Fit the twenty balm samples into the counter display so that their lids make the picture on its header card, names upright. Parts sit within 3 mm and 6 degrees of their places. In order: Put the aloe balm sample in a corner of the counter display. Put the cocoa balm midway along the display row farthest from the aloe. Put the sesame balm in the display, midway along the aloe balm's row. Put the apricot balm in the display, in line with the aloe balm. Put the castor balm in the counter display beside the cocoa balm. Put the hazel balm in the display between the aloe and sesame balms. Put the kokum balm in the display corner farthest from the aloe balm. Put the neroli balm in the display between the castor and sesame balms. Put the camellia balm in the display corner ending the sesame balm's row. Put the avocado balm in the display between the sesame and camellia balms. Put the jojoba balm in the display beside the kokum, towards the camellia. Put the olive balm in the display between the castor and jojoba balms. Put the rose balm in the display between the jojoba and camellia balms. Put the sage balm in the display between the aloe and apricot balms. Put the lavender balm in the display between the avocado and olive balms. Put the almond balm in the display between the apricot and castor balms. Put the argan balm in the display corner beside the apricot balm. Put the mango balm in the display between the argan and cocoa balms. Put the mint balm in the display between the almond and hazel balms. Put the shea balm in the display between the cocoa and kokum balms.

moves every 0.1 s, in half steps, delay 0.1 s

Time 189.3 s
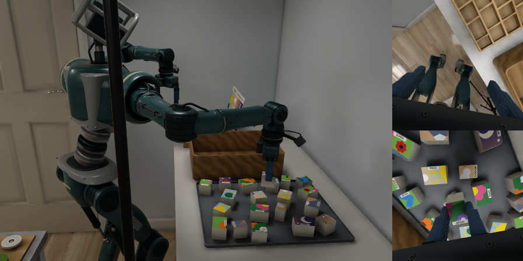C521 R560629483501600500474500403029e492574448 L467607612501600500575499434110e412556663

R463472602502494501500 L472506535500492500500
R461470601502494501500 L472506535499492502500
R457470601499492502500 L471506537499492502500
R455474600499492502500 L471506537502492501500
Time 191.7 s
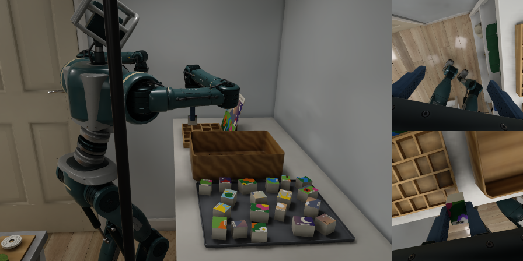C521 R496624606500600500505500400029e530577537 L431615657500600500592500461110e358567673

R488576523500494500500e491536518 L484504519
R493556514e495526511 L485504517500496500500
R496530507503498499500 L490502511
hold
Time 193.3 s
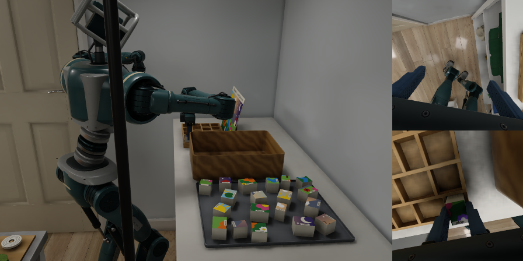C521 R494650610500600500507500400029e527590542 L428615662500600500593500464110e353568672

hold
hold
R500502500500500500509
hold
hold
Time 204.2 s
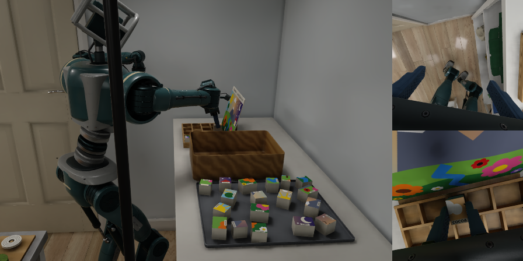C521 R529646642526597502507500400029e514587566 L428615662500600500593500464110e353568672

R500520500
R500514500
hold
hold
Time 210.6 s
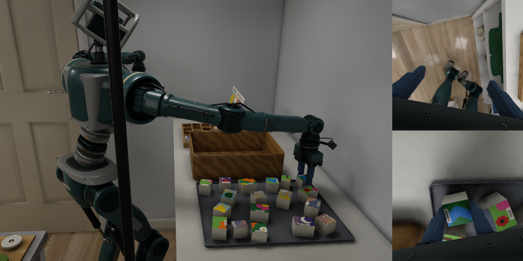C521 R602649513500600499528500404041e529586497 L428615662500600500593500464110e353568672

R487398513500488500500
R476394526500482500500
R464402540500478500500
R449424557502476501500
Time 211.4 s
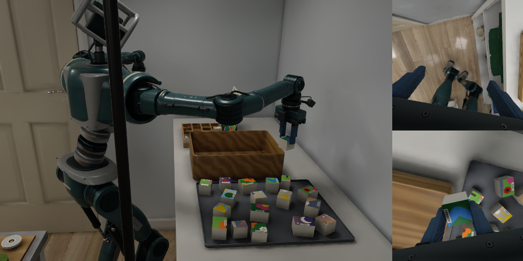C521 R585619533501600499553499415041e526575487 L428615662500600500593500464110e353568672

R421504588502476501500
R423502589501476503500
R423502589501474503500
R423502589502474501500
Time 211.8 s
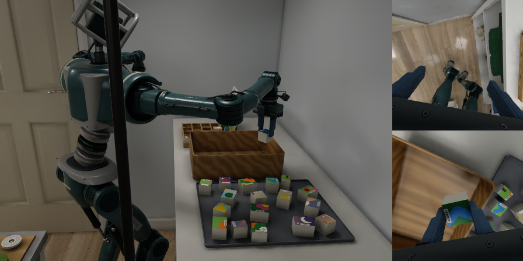C521 R567619553500600500569500428041e528576490 L428615662500600500593500464110e353568672

R422500586500474500500
R423500587500476500500e517498551
R423500587499476502500e516496557
R423500587501476503500e514498563
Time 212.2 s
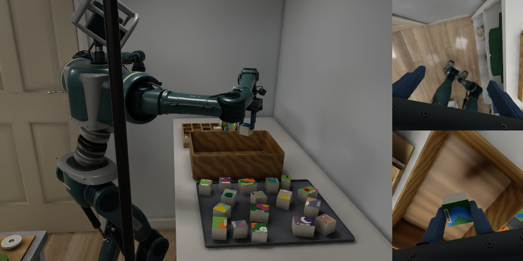C521 R552619569501600500580499440041e530576496 L428615662500600500593500464110e353568672

R422500586502474501500e512500566
R423500587502474501500e510500574
R423500587500476500500e505498580
R423500587500476500500e500500585
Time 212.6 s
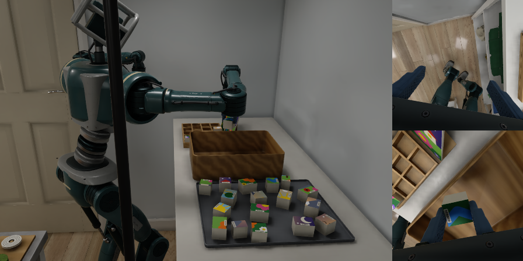C521 R536619587500600500590500456041e532576511 L428615662500600500593500464110e353569672

R423500587500476500500e497500588
R424506585502476501500e491502587
R425514583502474501500e484502590
R426530582500474500500
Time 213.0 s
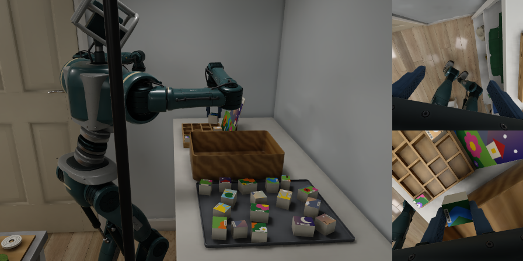C521 R518621608500600500597500475041e531576534 L428616662500600500593500464110e353568672

R429540581500476500500
R430548579502476501500
R431548577502476501500
R433546576500476500500
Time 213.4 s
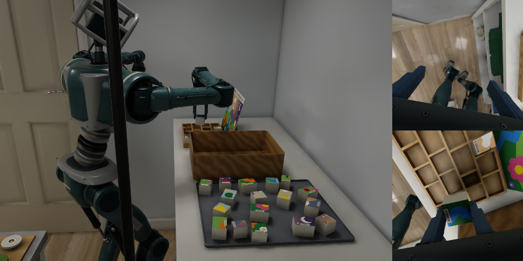C521 R503630624500600500600500493041e524580552 L428615662500600500593500464110e353569672

R436544571500478500500
R450534556502482501500
R465524539502486501500
R483512521
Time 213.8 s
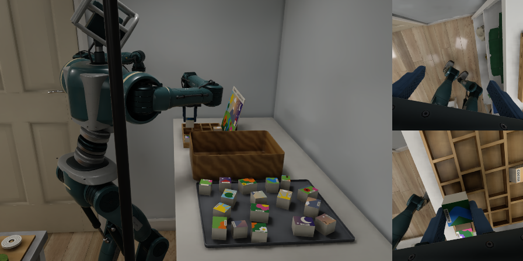C521 R492637636500600500600500505041e517583563 L428616662500600500593500464110e353569672

R494504508
hold
hold
R502510501
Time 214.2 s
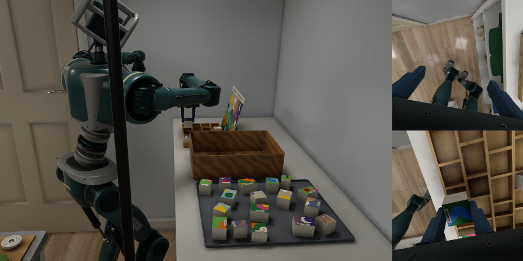C521 R491638637500600500600500507041e514584566 L428615662500600500593500464110e353569672

R502522501
R500530500
R500530500
R500528500
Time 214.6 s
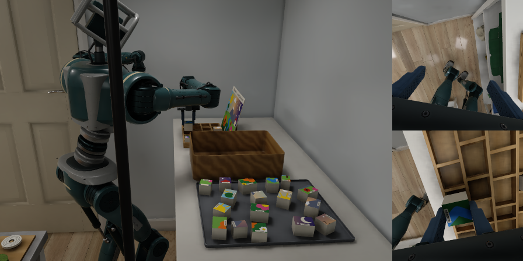C521 R491643638500600500600500507041e514586566 L428615662500600500593500464110e353569672

R500524500
R500524500
R500526500
R500520500
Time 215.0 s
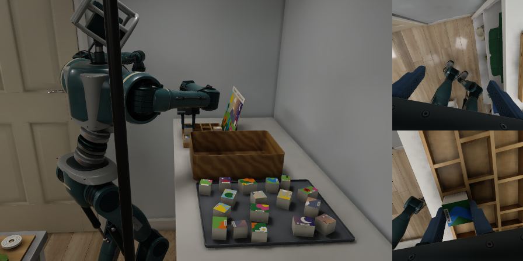C521 R491649638500600500600500507041e513589566 L428615662500600500593500465110e353569672

R500512500
hold
hold
hold
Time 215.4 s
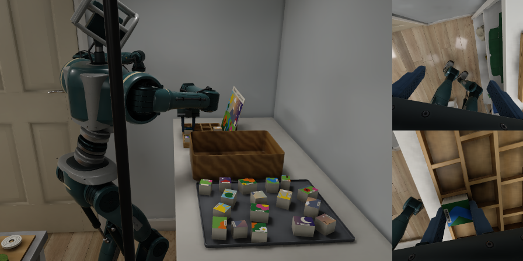C521 R491650638500600500600500507041e513590566 L428615662500600500593500464110e353569672

R500500500500500500509
hold
hold
hold
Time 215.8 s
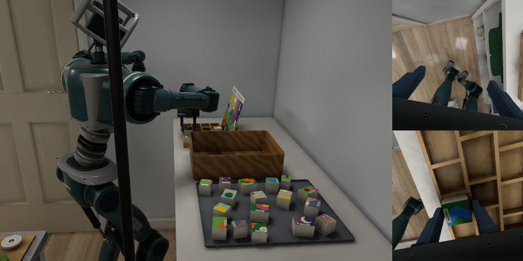C521 R491650638500600500600500507050e513590566 L428615662500600500593500464110e353569672

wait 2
R502474496
R504446488
R512430461
R522432433500502500504
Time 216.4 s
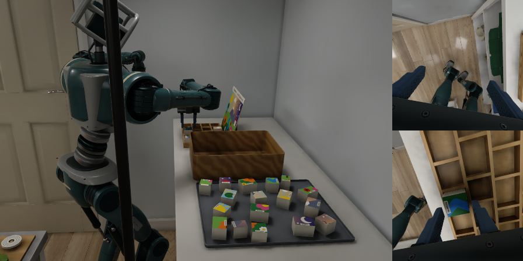C521 R492641634500600500600500507050e517585563 L428616662500600500593500464110e353569672

R532440413
R534448403500502500500
R536452400498504499500
R536456400
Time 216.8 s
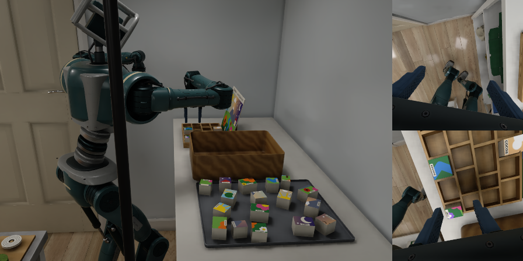C521 R498631618500600501600500506054e525581550 L428616662500600500593500464110e353569672

R540468397
R542484393499502502500
R543494390499504502500
R545500391
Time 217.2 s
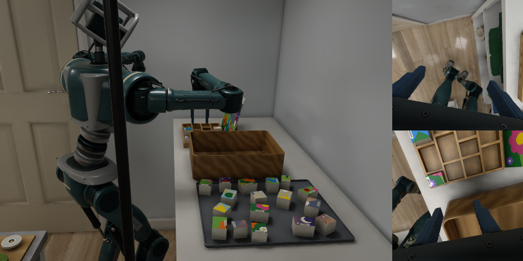C521 R507625596500600501600500504054e532579528 L428616662500600500593500464110e353569672

R542500392
R541500391498502499500
R540500392
R540500392498504499500
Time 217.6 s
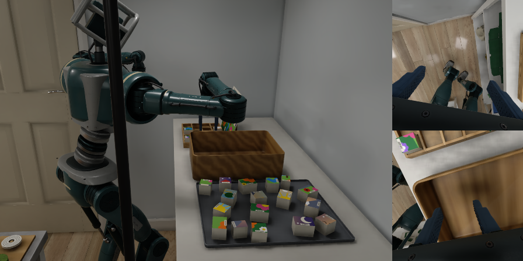C521 R516625573500600501600500502054e531579502 L428615662500600500593500464110e353569672

R536500391
R534500390
R531500388499502502500
R527500386
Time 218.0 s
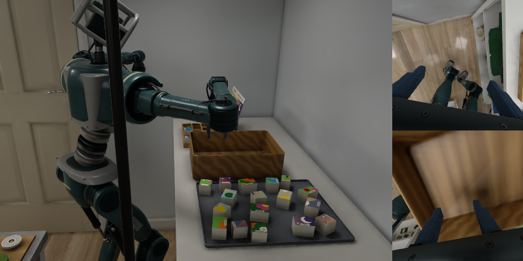C521 R524625547500600501600500500054e518577472 L428615662500600500593500464110e353569672

R523500386498502499500
R520502387498504499500e415490415
R515510389
R511522396500502500500
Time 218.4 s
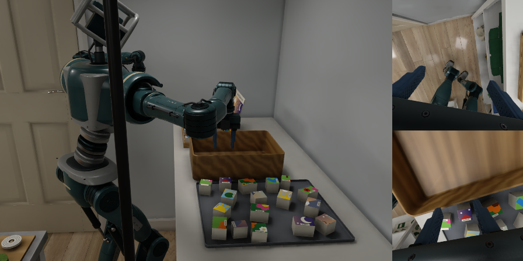C521 R528626526500600500600500498054e504574457 L428616662500600500593500464110e353569672

R506552420498502499500
R502578450
R501576471e486498493
R502556483500502500500
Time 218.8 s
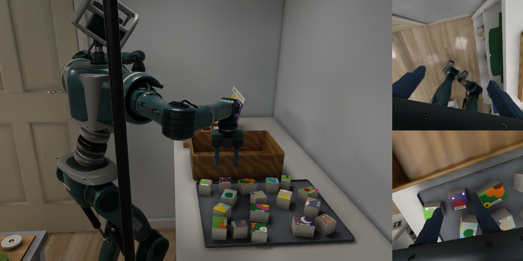C521 R529638511500600500600500497054e490572448 L428615662500600500593500465110e353569672

R500528491
R499510497
hold
hold
R500516500
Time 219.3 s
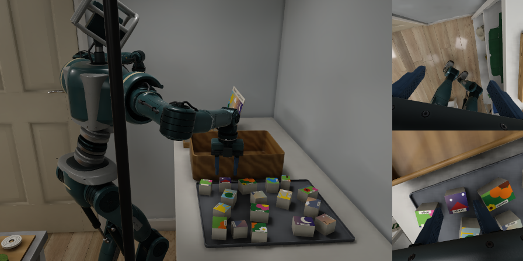C521 R529643509500600500600500496054e490572447 L428615662500600500593500464110e353569672

R498534499500502500500
R498542499
R499536502500502500495
R500526500
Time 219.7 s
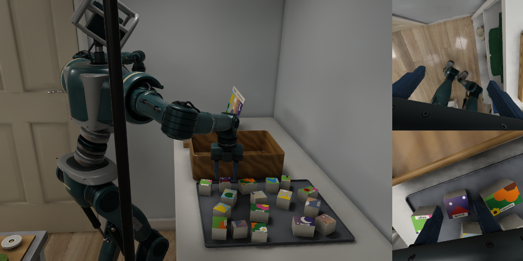C521 R529649509500600500600500495054e491572448 L428615662500600500593500464110e353569672

R500516500
R500508500
hold
hold
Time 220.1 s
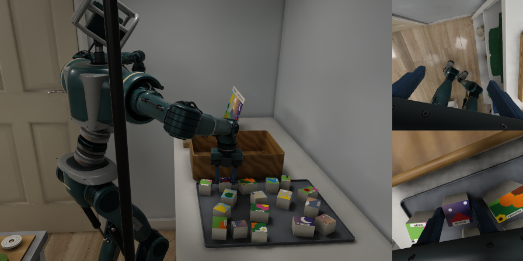C521 R529653509500600500600500495049e492572449 L428615662500600500593500464110e353569672

R500500500500500500490
hold
hold
hold
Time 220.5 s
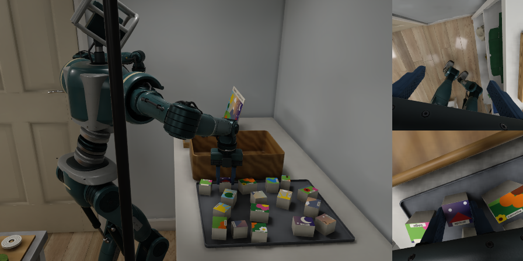C521 R529653509500600500600500495041e493572449 L428615662500600500593500464110e353569672

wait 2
R500474500
R500444500
R500416504500508500500e482506491
R501398512500516500500e489510495
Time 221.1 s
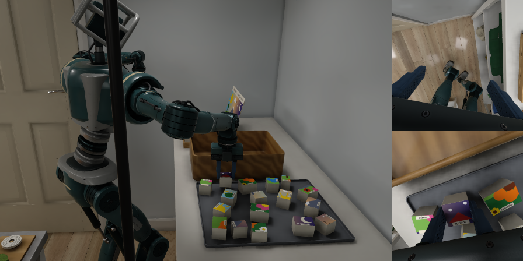C521 R529645509500600500600500494041e491571448 L428615662500600500593500464110e353569672

R504392524500526500500e509510504
R506398537500532500500e533510519
R508422564500536500500
R509452589500538500500
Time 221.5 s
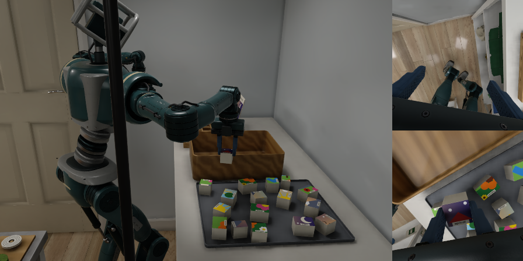C521 R530623515501600500597499475041e492573448 L428616662500600500593500464110e353569672

R505478607499538502500
R500494614501536503500
R497500615502536501500
R492502615501536498500
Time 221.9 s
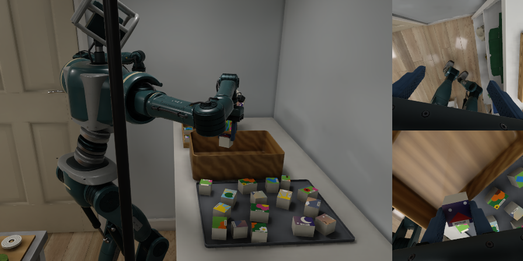C521 R530619541500600500585500448041e515575468 L428615662500600500593500464110e353569672

R486502614501538498500
R484500613500538500500e559502605
R482500614502536501500
R480500613503536499500
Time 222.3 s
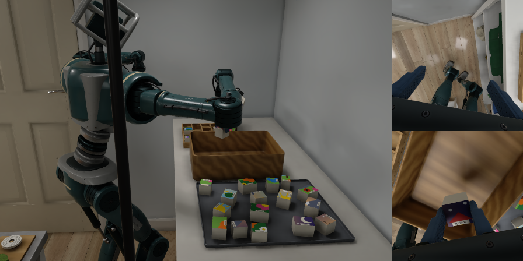C521 R528619562500600499570500429041e526577485 L428615662500600500593500464110e353568672

R478500612500536500500
R478500612500538500500
R478500612503538499500
R479502610503536499500
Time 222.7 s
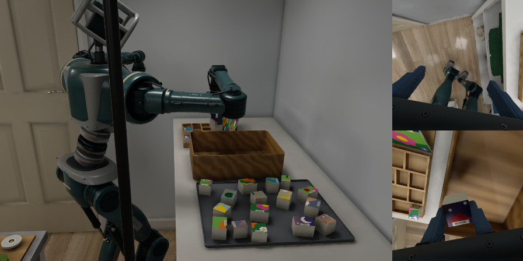C521 R523619586500600499549499413041e532577509 L428616662500600500593500464110e353568672

R482512609502536501500
R485528602500536500500
R489556577501534498500
R494578548501532498500
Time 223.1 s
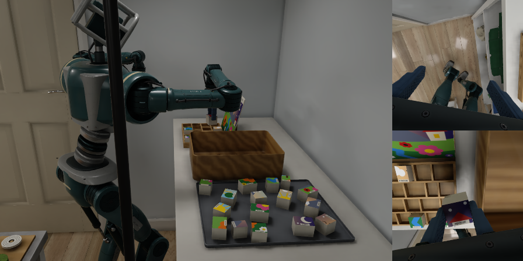C521 R519623608500600499525499403041e531578532 L428616662500600500593500464110e353568672

R497576528502526501500e493526519
R500558518502518501500e495522511
R500528509503510499500e497512505
R499510502
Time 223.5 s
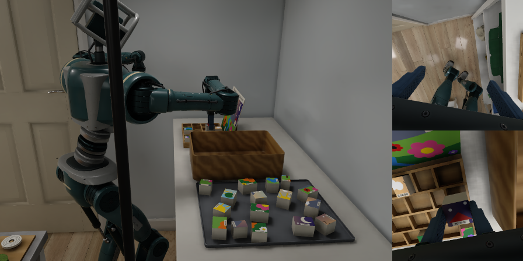C521 R518637613500600500508500400041e529584539 L428616662500600500593500464110e353568672

hold
hold
R504512500
R504524500
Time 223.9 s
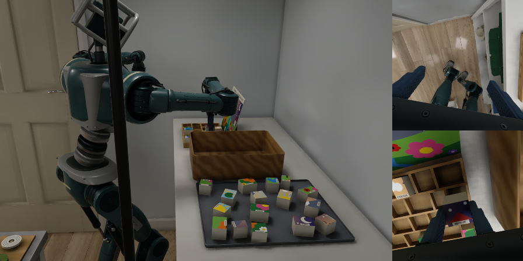C521 R518638614500600501507501400041e529585539 L428615662500600500593500464110e353568672

R503532499
R500532500
R501530498
R500524500
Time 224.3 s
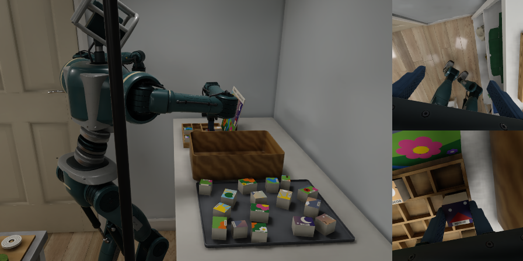C521 R519645613500600500507500400041e528588538 L428615662500600500593500465110e353568672

R500524500
R500526500
R500520500
R500512500
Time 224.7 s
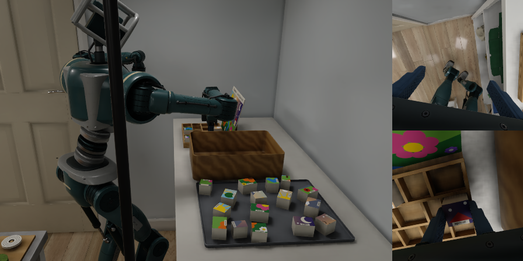C521 R519650613500600500507500400041e528590538 L428615662500600500593500465110e353568672

R500506500
hold
hold
R500500500500500500509
hold
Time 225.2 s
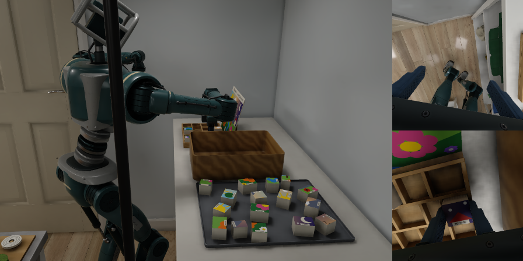C521 R519651613500600500507500400041e528590538 L428615662500600500593500464110e353568672

hold
hold
hold
hold
R501474498
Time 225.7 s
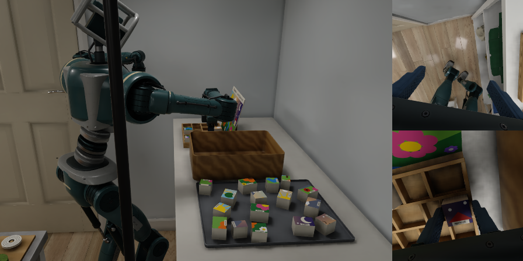C521 R519651613500600501507500400050e528590538 L428615662500600500593500464110e353568672

R502444496
R508416488499504497500
R515404474499510497518
R527406455500512496500
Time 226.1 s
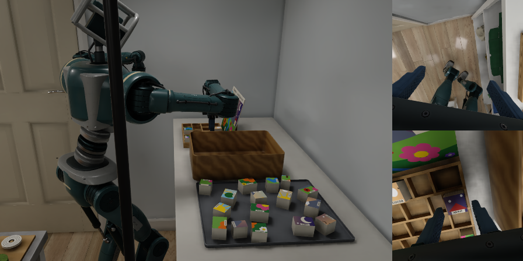C521 R520638612501600500505500400050e529586537 L428615662500600500593500464110e353568672

R538422436500510496500
R547454418500510496500
R553484406500510496500
R556498400498510495500
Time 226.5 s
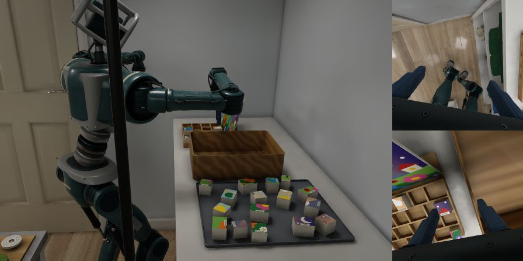C521 R528624597505600501497501400068e532579525 L428616662500600500593500464110e353568672

R556500400498510495500
R556500400498510495500
R557500399498510495500
R557500399497510496500
